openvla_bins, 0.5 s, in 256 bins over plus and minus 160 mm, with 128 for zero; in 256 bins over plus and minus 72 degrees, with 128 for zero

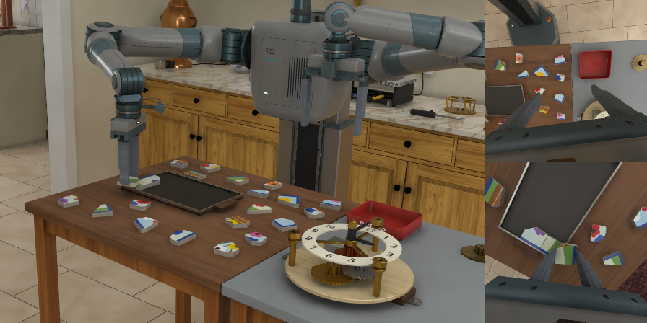R -305 40 1731, -4 96 29, -23 27 -93, 51. L 214 -88 1562, -4 96 29, 85 19 -50, 128. Base. Camera 607, 4 -96 -29

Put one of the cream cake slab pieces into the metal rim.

156 133 134 127 156 136 91 128 128 128 128 128 128 255 128 128 128
